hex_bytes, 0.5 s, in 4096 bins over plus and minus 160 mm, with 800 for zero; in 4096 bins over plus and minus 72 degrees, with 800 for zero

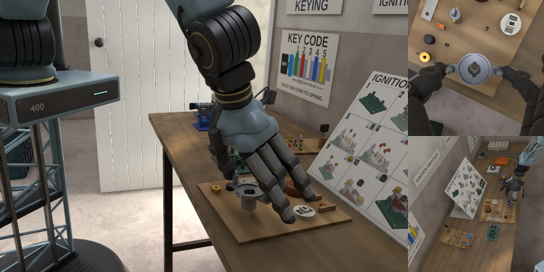R 97 290 577, 25 94 23, 67 1 -74, 83, tips 0 -57 176, 30 105 172, 0 49 178, -30 105 172. Camera 376, 1 33 94, 100 -3 0

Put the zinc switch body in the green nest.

B5344C7B07A07F090D8BF8008008008007D680F8008008008007FB7FE
